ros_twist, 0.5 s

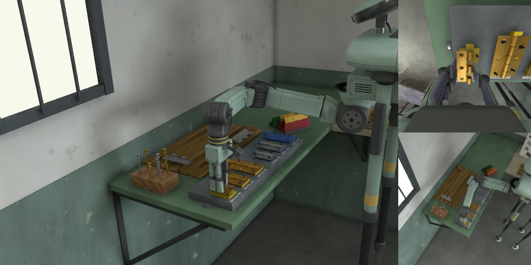R 504 473 75, 0 0 -100, 0 -100 0, 33. Base. Camera -169 1510 768, 54 -75 -38, -83 -56 -6

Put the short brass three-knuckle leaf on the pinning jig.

twist: {linear: {x: 0.003, y: 0.000, z: -0.014}, angular: {x: 0.00, y: -0.03, z: 0.01}}
gripper: {position: 0.024}
cmd_vel: {linear: {x: 0.000, y: 0.000}, angular: {z: 0.000}}
